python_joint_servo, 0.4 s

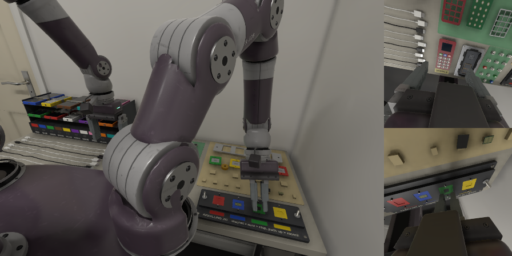R joints 30 31 23 109 -31 42 -2, 257 -391 36, -45 -13 -88, 2 -99 14, 15. L joints -20 3 22 121 0 35 19, 332 92 143, 0 0 -100, 0 -100 0, 94. Torso joints 659. Base. Camera -128 -286 438, 88 19 -44, 22 -98 1
right.servo_j([0.525, 0.541, 0.394, 1.909, -0.545, 0.725, -0.026])
right.gripper.move(0.015)
left.servo_j([-0.340, 0.044, 0.381, 2.105, 0.000, 0.612, 0.340])
left.gripper.move(0.094)
torso.move(0.659)
base.move(0.000, 0.000, 0.000)

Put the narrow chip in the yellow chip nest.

right.servo_j([0.631, 0.473, 0.366, 1.946, -0.390, 0.639, -0.136])
left.servo_j([-0.341, 0.045, 0.381, 2.105, 0.000, 0.613, 0.341])
